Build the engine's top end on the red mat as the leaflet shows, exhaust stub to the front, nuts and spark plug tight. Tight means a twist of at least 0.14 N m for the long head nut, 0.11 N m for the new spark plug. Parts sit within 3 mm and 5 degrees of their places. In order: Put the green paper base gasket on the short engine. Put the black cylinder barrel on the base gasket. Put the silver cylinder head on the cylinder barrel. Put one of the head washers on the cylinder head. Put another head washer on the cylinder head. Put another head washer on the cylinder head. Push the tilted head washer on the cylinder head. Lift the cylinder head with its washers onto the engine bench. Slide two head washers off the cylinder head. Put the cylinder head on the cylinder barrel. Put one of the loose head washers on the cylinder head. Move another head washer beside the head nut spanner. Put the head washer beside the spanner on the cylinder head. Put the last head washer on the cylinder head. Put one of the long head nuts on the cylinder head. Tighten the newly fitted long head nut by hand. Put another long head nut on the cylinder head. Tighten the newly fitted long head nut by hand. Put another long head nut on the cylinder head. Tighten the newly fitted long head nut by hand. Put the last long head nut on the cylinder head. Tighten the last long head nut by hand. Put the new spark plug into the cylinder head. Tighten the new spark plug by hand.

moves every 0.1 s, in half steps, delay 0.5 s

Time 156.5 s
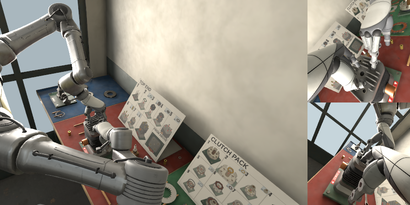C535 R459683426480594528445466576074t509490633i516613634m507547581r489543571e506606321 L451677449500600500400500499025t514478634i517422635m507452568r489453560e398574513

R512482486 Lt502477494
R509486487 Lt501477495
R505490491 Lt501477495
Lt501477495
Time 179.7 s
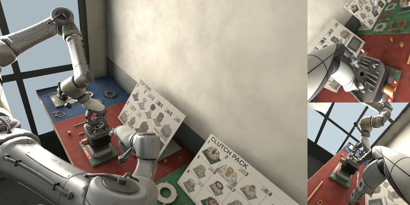C535 R483665402480594528445466576073t509490633i516612634m507547581r489543571e494589296 L452681449499600500400499499026t514480634i517422635m507453570r489455562e400579514

L497474501t502477495
L497466501t501477495
L497466501t501477495
L498468499t502477495
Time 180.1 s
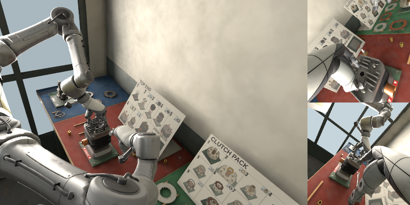C535 R483665402480594527445466576073t509490633i516612634m507547581r489543571e494589296 L452681449499600500400499499026t514480634i517423635m507452568r489453560e399578514

L496476498t502477495
L496480500t501477495
L496488500t501477495
Lt501477495
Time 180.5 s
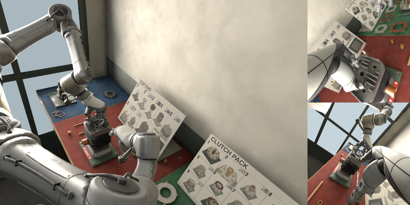C535 R483665402480594528445466576073t509490633i516612634m507547581r489543571e494589296 L452675449499600500400499499026t514480634i516423635m507451567r489453560e397574513

Lt501477495
Lt501477495
L496494503t501477495
L494490515t501477495
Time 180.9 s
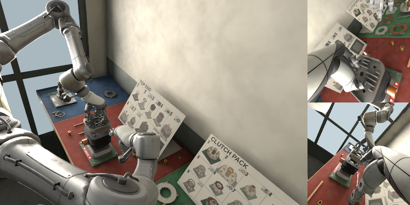C535 R483665402480594528445466576073t509490633i516612634m507547581r489543571e494589296 L452672449499600500400499499026t514480634i516423635m507451567r489453560e396571513

L491484534t501477495e465484516
L487478556t501477495e442476524
L484472573t501477495e428472526
L483470579t501477495e425472522
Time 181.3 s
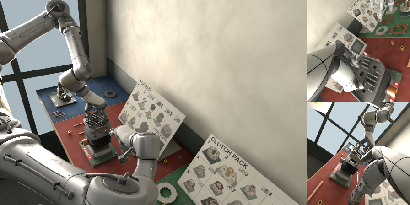C535 R483665402480594528445466576073t509490633i516612634m507547581r489543571e494589296 L452672449499600500400499499026t514480634i516423635m507451567r489453560e396571513

L483470579t501477495e425470519
L483474579t501477495e429476515
L485482580t501477495e434484513
L486508574t501477495e454504514
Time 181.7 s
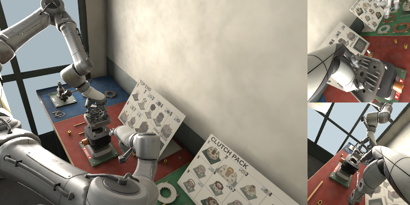C535 R483665402480594528445466576073t509490633i516612634m507547581r489543571e494589296 L450669459499600500400499499026t514480634i516423635m507451567r489453560e385567518

L486536565t500477495e476524517
L487556554t500477495e493538519
L489564546t500477495e501546519
L489566542t500477495e504550518
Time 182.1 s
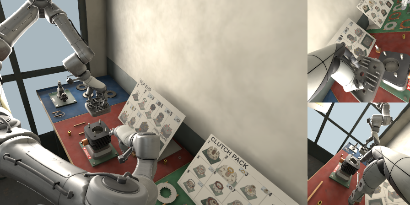C535 R483665402480594528445466576073t509490633i516612634m507547581r489543571e494589296 L448665474499600500400499499026t514480634i516423635m507451567r489453560e373563521

L489568542t500477495e504550518
L489566544t500477495e506550514
L489566544t500477495e507550513
L489566542t500477495e502552514
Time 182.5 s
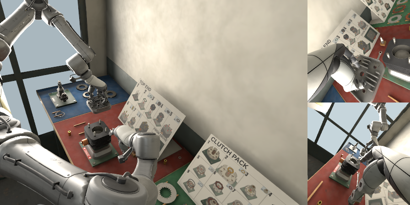C535 R483665402480594527445466576073t509490633i516612634m507547581r489543571e494589296 L446675488499600500400499499026t514480634i516423635m507451567r489453560e366569526

L491566543t500477495e505552512
L490566545t500477495e509552509
L489566542t500477495e510550507
L490558536t500477495e511548506
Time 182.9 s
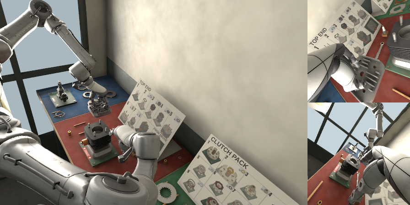C535 R483665402480594527445466576073t509490633i516612634m507547581r489543571e494589296 L444691498499600500400499499026t514480634i516423635m507451567r489453560e366579529

L492550528t500477495e510540503
L495536518t500477494e508534502
L495526506t500477495e506526501
L497516501t500477495
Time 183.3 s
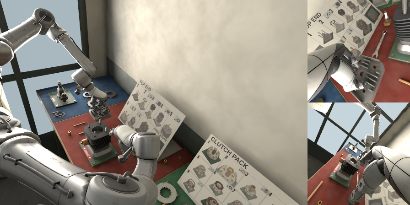C535 R483665402480594527445466576073t509490633i516612634m507547581r489543571e494589296 L443705507499600500400499499026t514480634i516423635m507451567r489453560e366590532

L496512498t500477495
L499506497t500477495
L499504497t499477495
Lt499477495i503522494
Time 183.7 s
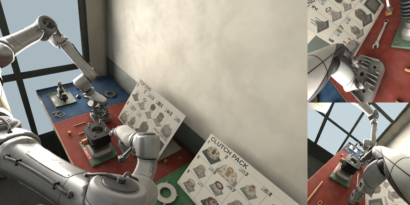C535 R483665402480594527445466576073t509490633i516612634m507547581r489543571e494589295 L442714511499600500400499499026t514479634i516422635m507451567r489453560e367596532

Lt499477495
Lt499477494
Lt499477494
Lt499477495
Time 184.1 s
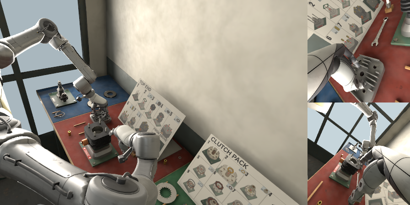C535 R483665402480594527445466576073t509490633i516612634m507547581r489543571e494589295 L442718511499600500400499499026t514480634i516423635m507451567r489453560e367600533

Lt499477495
Lt499477495
L499496497t499477495
Lt499477495
Lt499477495
Lt499477495
Lt499477495
L496500498t499488498i501511498
Lt500499500i500501500
Lt500501500i500499500
hold
L498500499t500501500i501500500
Li500499500
Lt499504500i500495500m500500501
Lt499505500i500493500m500501506r500502505
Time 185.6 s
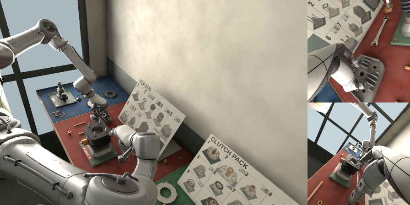C535 R483665402480594527444466576073t509490633i516612634m507547581r489543571e494589295 L442718511499600500400499499029t513482634i516420635m507451567r489453560e367600533

Li500493500
Lt500501500i500494500m500500506r500501506
L498494499t500499500i499499500m500500506r500501506
L496486498t501498500i500501500m500501506r500501505
L496476498r500501504
L498466499r500501502
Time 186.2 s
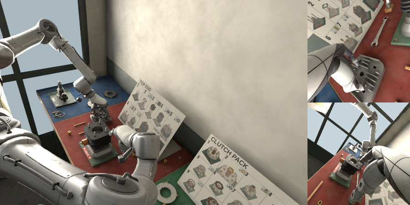C535 R483665402480594527445466576073t509490633i516612634m507547581r489543571e494589296 L442718511499600500400499499036t513486634i517415635m507452571r489454563e367600533

L498462499m500500501
L498466499
L496478498
L498490499
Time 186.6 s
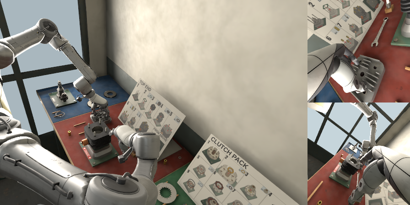C535 R483665402480594527445466576073t509490633i516612634m507547581r489543571e494589296 L442717511499600500400499499036t513485634i516412635m507453579r489456570e367598533

hold
hold
hold
L496498498t500497500i500496500m500500501
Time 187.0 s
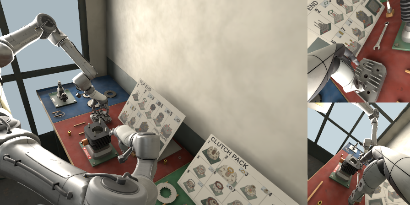C535 R483665402480594528444466576073t509490633i516612634m507547581r489543571e494589296 L442710511500600500400500499036t513485634i516413635m507453580r489457571e366592532

Lt504477501i501483499m499501516r500501507
Lt509447493i505459491m497469549r498491536
Lt514426476i509448479m497412547r494446557
Lt514434467i510454473m499390515r492399534
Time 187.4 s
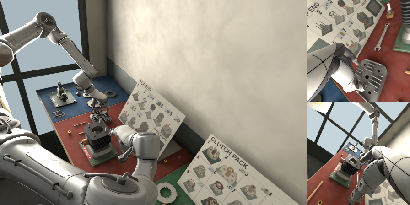C535 R483665402480594527444466576073t509490633i516612634m507547581r489543571e494589296 L442709511499600500400499499036t513485634i516413635m507453580r489457571e367592532

Lt509462475i508474479m501418484r494398495
Lt503486489i504489489
Li500501501m500493494
Lt499507502i493525521m499524514r500505504
Lt497522497i489559532m499575517r502553523
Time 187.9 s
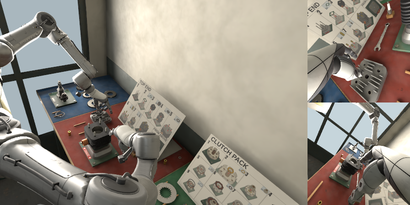C535 R483665402480594527444466576073t509490633i516612634m507547581r489543571e494589295 L442709511499600500400499499027t524423623i523364622m503396637r485429625e367591532

Lt494542487i492587523m501604480r506599502
Lt494546482i497575507m503581451r508596460
Li502545497m502536451r506555447
Li501518496
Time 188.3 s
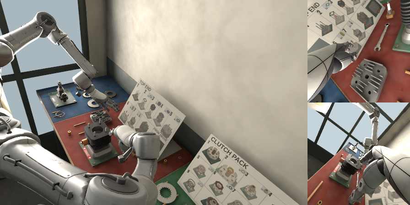C535 R483665402480594527445466576073t509490633i516612634m507547581r489543571e494589295 L442709511499600500400499499039t529400606i528348607m505340616r481345607e367591532

Li501506498m500501493
Lt500501499i500502499r500500494
L502502496498502495500t500500499i500499500m500500499r500500495
L507504495499506484500t500500499
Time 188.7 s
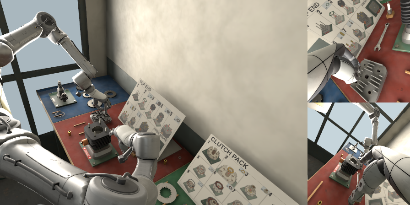C535 R483665402480594527445466576073t509490633i516612634m507547581r489543571e494589295 L442709511499600500400499499000t524439598i517428639m505446604r487443610e367591532

L513510493500512470500i499498501
L520514492497516458500
L521518495496518455500
L519522499497516458500
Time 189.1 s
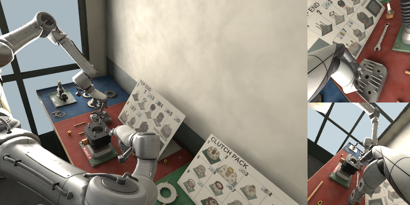C535 R483665402480594527445466576073t509490633i516612634m507547581r489543571e494589296 L442709511500600500400500499000t522453588i519450634m506453581r489457574e366592532

L512522499498510470500
L504520500
L501514498499500493500
L499512497
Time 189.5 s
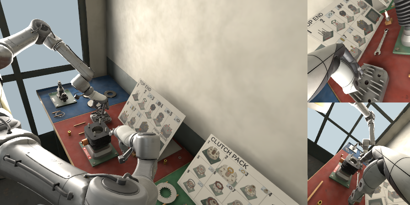C535 R483665402480594528445466576073t509490633i516612634m507547581r489543571e494589295 L447712509521598497403521508000t522453587i519448634m506453581r489457572e351612535

L498510499
L498506499
L498504499
L498502499
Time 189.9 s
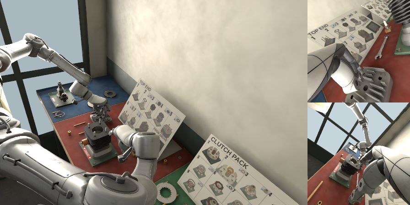C535 R483665402480594527445466576073t509490633i516612634m507547581r489543571e494589296 L450716509536593494408537514000t522452587i519448635m506453581r489457572e344625534

hold
hold
hold
hold
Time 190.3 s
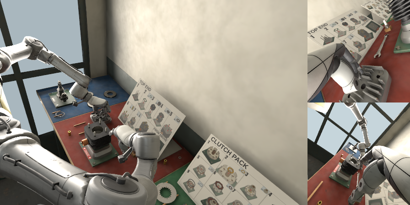C535 R483665402480594527444466576073t509490633i516612634m507547581r489543571e494589296 L450718509537593494408538513000t522452587i519448635m506453581r489457572e343627534

L499500497
hold
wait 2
L497500501
hold
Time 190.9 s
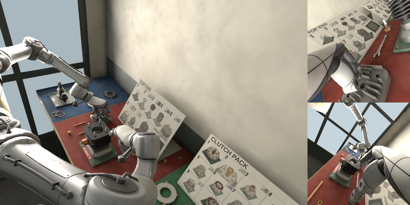C535 R483665402480594527444466576073t509490633i516612634m507547581r489543571e494589296 L450718509537593494408538513000t522452587i519448635m506453581r489457572e343627534

hold
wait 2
L498500499
hold
hold
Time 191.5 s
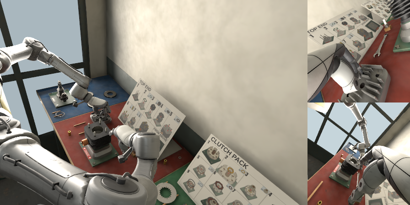C535 R483665402480594527444466576073t509490633i516612634m507547581r489543571e494589296 L450719509537593494408538513000t522452587i519448635m506453581r489457572e343628534

hold
L498498499499502497500i500501500
L498496499499504493500
L496498500498506487500
L493500501498510483500i500499500e486530493
L493502501497510480500e492526494
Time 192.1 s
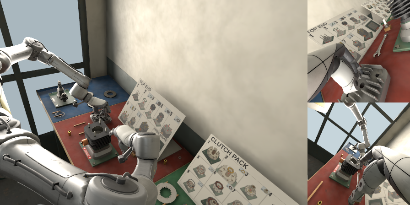C535 R483665402480594527444466576073t509490633i516612634m507547581r489543571e494589296 L450719509537593494408538513000t522452587i519448635m506453581r489457572e343628534

L497502501497508480500
L497502501496506487500i500498501
L497502501
Li499497501e511498501
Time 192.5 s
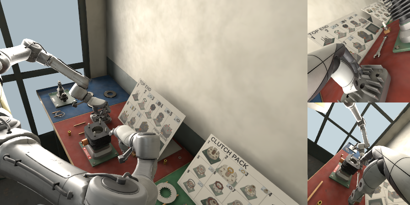C535 R483665402480594527445466576073t509490633i516612634m507547581r489543571e494589296 L450718509542590492411543516000t522452587i519450634m506453581r489457572e341630533

hold
Li499500500
Li500501500
hold
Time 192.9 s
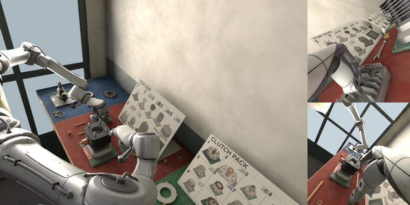C535 R483665402480594527445466576073t509490633i516612634m507547581r489543571e494589296 L450719509551585487418553520000t522453587i519449634m506453581r489457572e339635532

hold
L499500497
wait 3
Li500501500
L498500499
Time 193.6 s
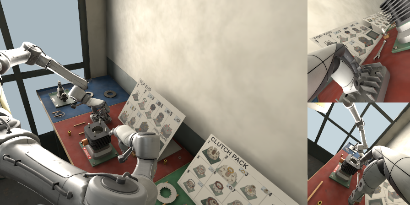C535 R483665402480594527444466576073t509490633i516612634m507547581r489543571e494589296 L450719509551585487418553520000t522452587i519448634m506453581r489457572e340634532

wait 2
Li500499500
L500500500
L504500502
L506500501i500498501
L506500501
L506500501i499497501
L506500501i499497501
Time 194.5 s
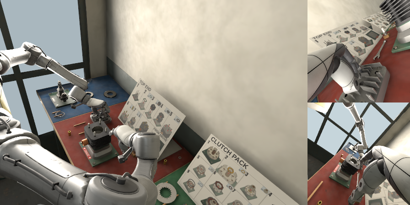C535 R483665402480594527445466576073t509490633i516612634m507547581r489543571e494589296 L450719509551585487418553520000t522453587i519449634m506453581r489457572e340635532

L506500501
L506500501
Li499496501
Li499495501
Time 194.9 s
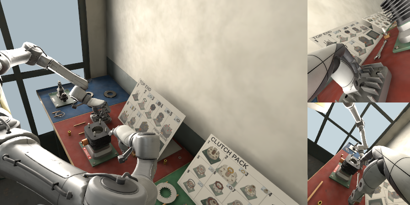C535 R483665402480594527444466576073t509490633i516612634m507547581r489543571e494589296 L452719509551585487417553520000t522453587i519449634m506453581r489457572e341634532

hold
hold
L500496500
L500490500i499494502
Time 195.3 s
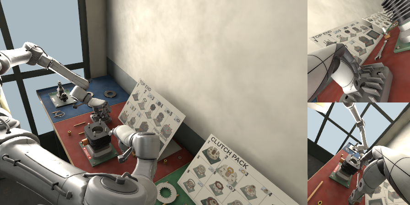C535 R483665402480594527444466576073t509490633i516612634m507547581r489543571e494589296 L453719509551585487417553520000t522453587i519450634m506453581r489457572e342634532

L500480500i499494502
L498472499i499496501
L489468490i500501500
L479470480i500503499
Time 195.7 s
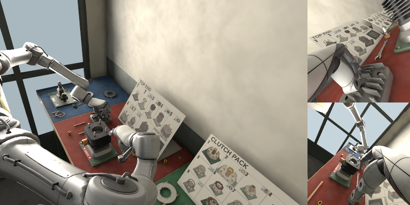C535 R483665402480594527444466576073t509490633i516612634m507547581r489543571e494589296 L453719509551585487417553520000t522453587i519451634m506453581r489457572e342634532

L467478469
L457490462
L459496463
L467500469
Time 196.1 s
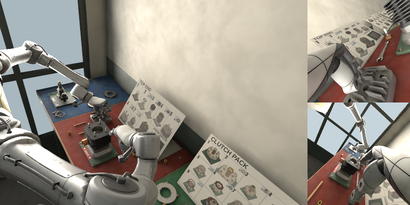C535 R483665402480594527445466576073t509490633i516612634m507547581r489543571e494589296 L453715510551585487417553520000t522452587i518445635m506453581r489457572e340631533

L478500482
hold
hold
hold
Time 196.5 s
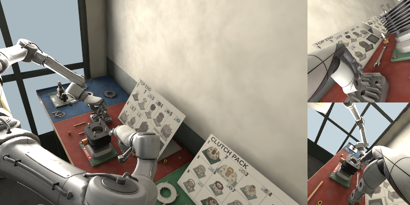C535 R483665402480594528445466576073t509490633i516612634m507547581r489543571e494589296 L447712504551585487417553520000t522452587i518448635m506453581r489457572e334631533

L495504493
L492510489
L491518491
L492520494
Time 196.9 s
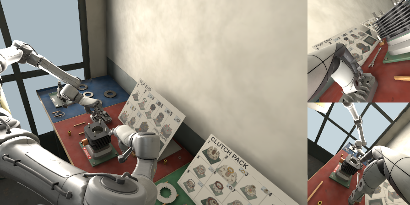C535 R483665402480594527445466576073t509490633i516612634m507547581r489543571e494589296 L442712500551585487417553520000t522452587i519448635m506453581r489457572e328633532

L496518495
L498514499
L498512499
L498510499
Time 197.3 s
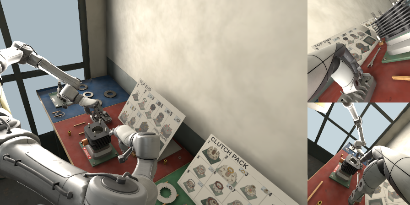C535 R483665402480594527444466576073t509490633i516612634m507547581r489543571e494589296 L442713499551585487417553520000t522452587i519448635m506453581r489457572e328634531

L498506499
L498504499
hold
Li500501500
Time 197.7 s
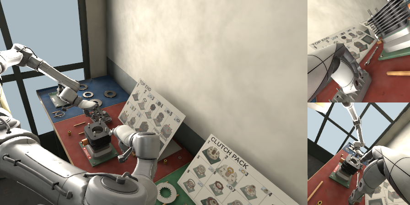C535 R483665402480594527444466576073t509490633i516612634m507547581r489543571e494589296 L441717498551585487418553520000t522452587i519448635m506453581r489457572e328637530

hold
hold
hold
L498500499
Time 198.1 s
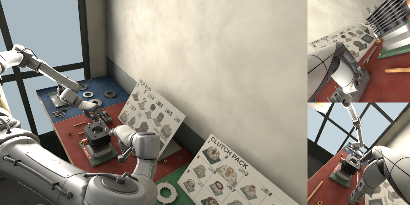C535 R483665402480594527444466576073t509490633i516612634m507547581r489543571e494589296 L441719498551585487418553520000t522452587i518448635m506453581r489457572e328639530

Li500499500
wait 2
Li500498501
L496500503
L495500504i499497501
L496500507
L496498507
L496498507
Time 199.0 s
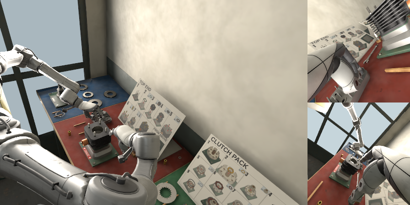C535 R483665402480594527444466576073t509490633i516612634m507547581r489543571e494589296 L441719498551585487418553520000t522453587i519450634m506453581r489457572e328639530

L496500507i500501500
L495500504
Li500502499
hold
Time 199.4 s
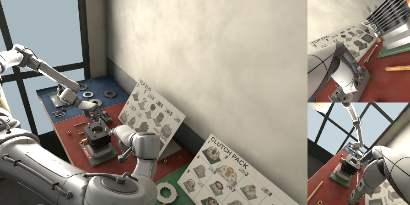C535 R483665402480594527444466576073t509490633i516612634m507547581r489543571e494589296 L440719500551585487418553520000t522452587i518447635m506453581r489457572e328638530

Li500502499
Li500499501
Li499498501
L498496499
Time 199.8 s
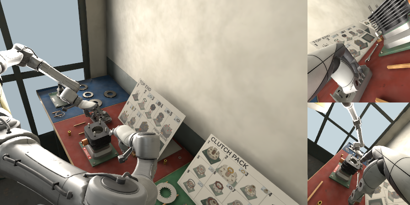C535 R483665402480594527444466576073t509490633i516612634m507547581r489543571e494589296 L440719501551585487418553520000t522452587i518447635m506453581r489457572e328637530

L498490499i500501500
L498480499i501504499
L498474499i500503499
L500466500502498501500i500501500
